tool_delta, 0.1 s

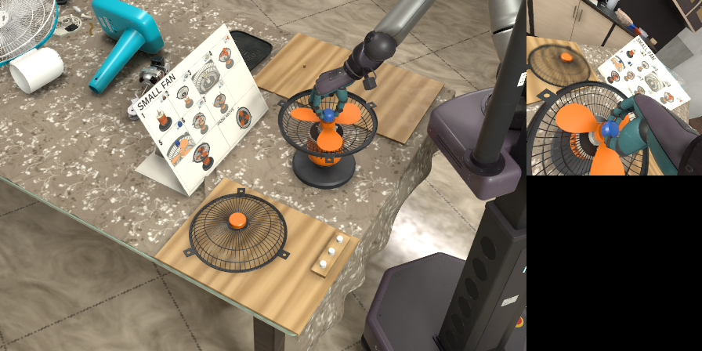R 163 1184 1312, 1 100 -1, -100 1 4, 23, tips 14 26 125, 24 64 125, 7 65 125, -10 42 57, -22 41 52. Base. Camera 1391, 0 74 68, 100 1 0

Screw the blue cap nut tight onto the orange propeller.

R502500500499499564485t505524492i498491497m500491497r500501499l500501499 B500500500
